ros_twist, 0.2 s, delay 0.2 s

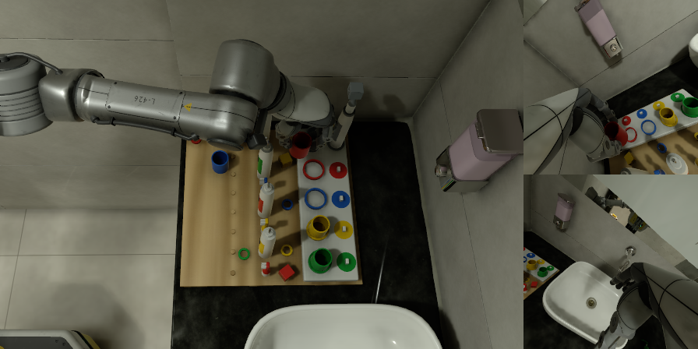R 619 61 388, 0 0 -100, 100 0 0, 104, tips 9 -10 133, 25 112 135, 7 113 135, -11 113 131. L 729 517 178, -1 -1 -100, -98 -19 1, 28, tips 15 -26 134, 26 -70 136, 7 -70 135, -12 -46 60. Camera 622 135 926, 4 39 -92, 100 0 5

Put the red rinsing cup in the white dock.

right_twist: {linear: {x: 0.000, y: 0.000, z: 0.000}, angular: {x: 0.00, y: 0.00, z: 0.00}}
right_gripper: {position: 0.104}
right_thumb: {thumb_x: 0.000, thumb_y: 0.000, thumb_z: 0.000}
right_index: {index_x: 0.000, index_y: 0.000, index_z: 0.000}
right_middle: {middle_x: 0.000, middle_y: 0.000, middle_z: 0.000}
right_ring: {ring_x: 0.000, ring_y: 0.000, ring_z: 0.000}
left_twist: {linear: {x: 0.061, y: 0.017, z: -0.179}, angular: {x: 0.00, y: 0.00, z: 0.00}}
left_gripper: {position: 0.013}
left_thumb: {thumb_x: 0.000, thumb_y: 0.000, thumb_z: 0.000}
left_index: {index_x: 0.000, index_y: 0.000, index_z: 0.000}
left_middle: {middle_x: 0.000, middle_y: 0.000, middle_z: 0.000}
left_ring: {ring_x: 0.000, ring_y: 0.000, ring_z: 0.000}
